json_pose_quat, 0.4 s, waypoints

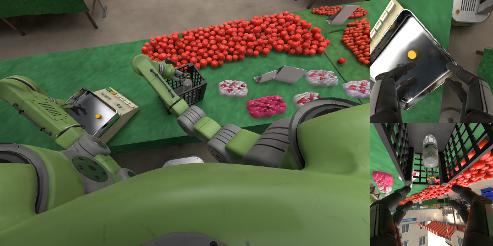R 622 -54 987, 41 -63 -65, 84 54 2, 82, tips 18 -49 146, 18 49 146, -18 49 146, -18 -48 146. L 414 489 953, 0 0 -100, -100 -1 0, 61, tips 18 38 147, 18 -38 146, -18 -38 147, -18 38 147. Camera 89 -6 1538, 36 -6 -93, -15 -99 0
{"right": {"position": [0.622, -0.054, 0.987], "rotation": [0.368, 0.441, 0.796, -0.194], "gripper": 0.082, "thumb": [0.018, -0.049, 0.146], "index": [0.018, 0.049, 0.146], "middle": [-0.018, 0.049, 0.146], "ring": [-0.018, -0.048, 0.146]}, "left": {"position": [0.414, 0.489, 0.953], "rotation": [0.000, -0.709, 0.705, -0.003], "gripper": 0.061, "thumb": [0.018, 0.038, 0.147], "index": [0.018, -0.038, 0.146], "middle": [-0.018, -0.038, 0.147], "ring": [-0.018, 0.038, 0.147]}}

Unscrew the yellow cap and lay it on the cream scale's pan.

{"right": {"position": [0.617, -0.046, 0.995], "rotation": [0.367, 0.442, 0.795, -0.197], "ring": [-0.018, -0.049, 0.146]}, "left": {"gripper": 0.060, "index": [0.018, -0.039, 0.146], "ring": [-0.018, 0.039, 0.147]}}
